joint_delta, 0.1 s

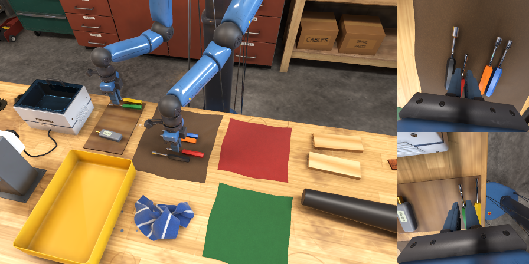R joints 32 -2 106 0 -104 -123, 371 -398 937, 0 0 -100, -100 -2 0, 17. L joints -32 43 36 0 -79 116, 574 -88 918, 0 0 -100, -100 10 0, 14. Torso joints 817. Camera 1181 131 1799, -61 -13 -78, -16 99 -4

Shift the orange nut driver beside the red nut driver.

R501500500500500499500 L475454611500434525503
